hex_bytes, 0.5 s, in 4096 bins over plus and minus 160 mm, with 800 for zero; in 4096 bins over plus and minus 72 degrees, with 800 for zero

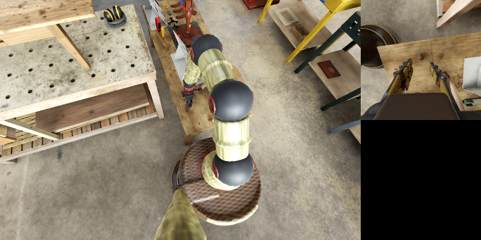R 59 1088 562, 0 100 -1, -22 1 98, 50. Base. Camera 1235, 0 93 36, 100 0 0

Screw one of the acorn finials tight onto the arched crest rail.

7FA7F7A398008008009F4800800800
